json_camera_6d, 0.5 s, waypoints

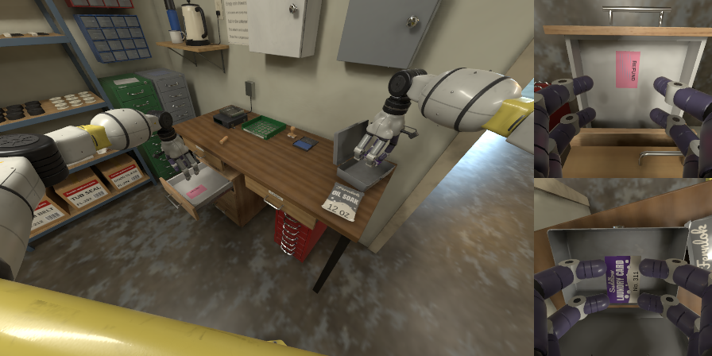R 494 -85 853, 0 74 67, -81 39 -43, 45, tips 29 -35 211, 29 35 210, -29 35 210, -29 -35 210. L -497 -47 1097, 5 69 72, -76 -44 48, 96, tips 29 61 234, 29 -60 234, -29 -61 234, -29 61 235. Camera 1406, 0 -74 -67
{"right": {"position": [0.494, -0.085, 0.853], "rotation": [0.585, 0.546, -0.600, -0.811, 0.395, -0.432], "gripper": 0.045, "thumb": [0.029, -0.035, 0.211], "index": [0.029, 0.035, 0.210], "middle": [-0.029, 0.035, 0.210], "ring": [-0.029, -0.035, 0.210]}, "left": {"position": [-0.497, -0.047, 1.097], "rotation": [-0.650, 0.571, -0.501, -0.758, -0.440, 0.482], "gripper": 0.096, "thumb": [0.029, 0.061, 0.234], "index": [0.029, -0.060, 0.234], "middle": [-0.029, -0.061, 0.234], "ring": [-0.029, 0.061, 0.235]}}

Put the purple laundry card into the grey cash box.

{"right": {"position": [0.496, -0.024, 0.919], "rotation": [0.585, 0.545, -0.601, -0.811, 0.393, -0.433], "gripper": 0.030, "thumb": [0.029, -0.030, 0.209], "index": [0.029, 0.028, 0.207], "middle": [-0.029, 0.028, 0.207], "ring": [-0.029, -0.029, 0.208]}, "left": {"position": [-0.497, -0.046, 1.098], "rotation": [-0.650, 0.570, -0.502, -0.758, -0.440, 0.482], "gripper": 0.097, "thumb": [0.029, 0.061, 0.234], "index": [0.029, -0.061, 0.235], "middle": [-0.029, -0.061, 0.234], "ring": [-0.029, 0.061, 0.234]}}
